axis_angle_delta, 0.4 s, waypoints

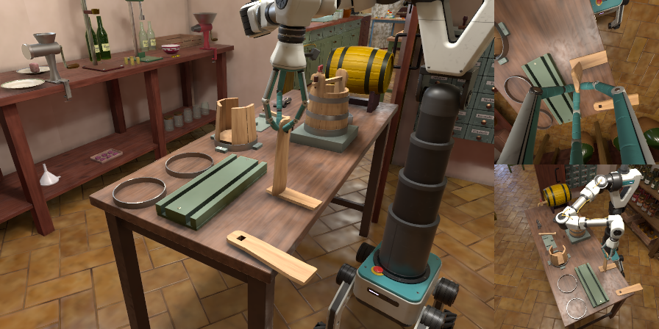R 451 -256 212, 2 -8 -100, 69 72 -5, 8, tips 0 -8 199, 12 7 199, -8 4 199. Base. Camera 1121 230 517, -67 -59 -45, -66 75 0

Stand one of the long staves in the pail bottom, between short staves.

position: 0.2 0.0 0.1; rotation: 0.98 0.20 -0.03 0.9; gripper: 0.0; thumb: 0.0 0.4 -0.1; index: -0.6 -0.4 -0.2; middle: 0.5 -0.2 -0.2
base: 0.0 -0.1 0.0
